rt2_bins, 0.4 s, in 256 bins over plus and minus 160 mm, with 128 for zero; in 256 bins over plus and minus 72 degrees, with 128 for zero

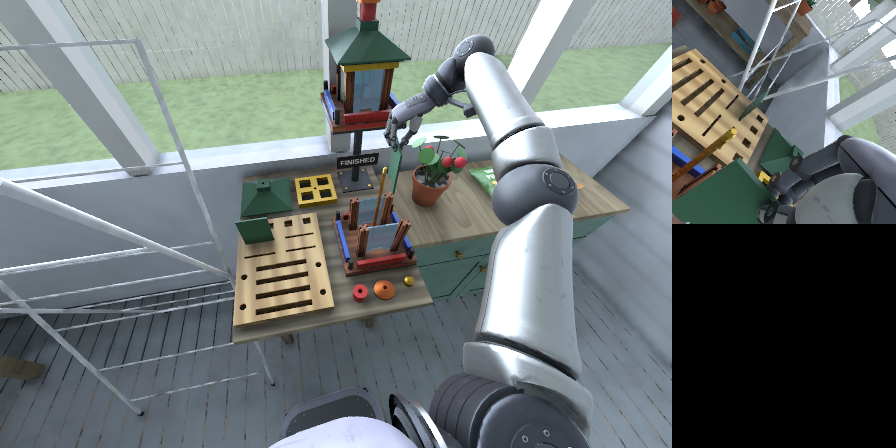R 573 -297 1108, 0 3 -100, 27 96 3, 0, tips 13 34 104, 20 46 105, 6 46 105, -8 36 47. Base. Head -15 51. Camera 125 -22 1441, 61 -17 -78, -27 -96 0

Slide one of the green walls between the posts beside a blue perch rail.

0 97 132 106 128 127 142 253 128 128 128 128 128 128 128 128 128 128 128 128 128 128 128 128 128
